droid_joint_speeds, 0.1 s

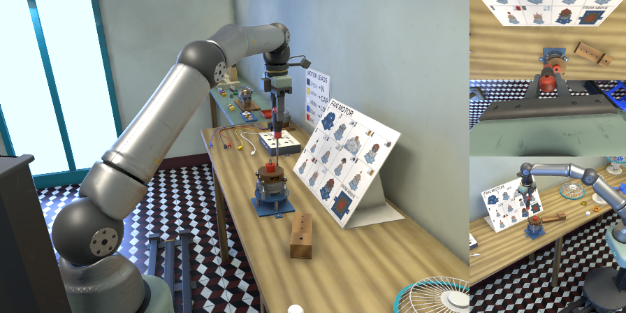R joints 29 47 20 48 -14 87 -136, 657 -237 285, 0 0 -100, -86 -51 0, 29. Torso joints 507. Base. Camera -439 -409 610, 89 25 -38, 25 -97 -7

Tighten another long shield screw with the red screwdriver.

[0.02, 0.02, 0.00, 0.03, 0.00, -0.05, -0.01, 0.81, 0.000, 0.000, 0.000, 0.00]
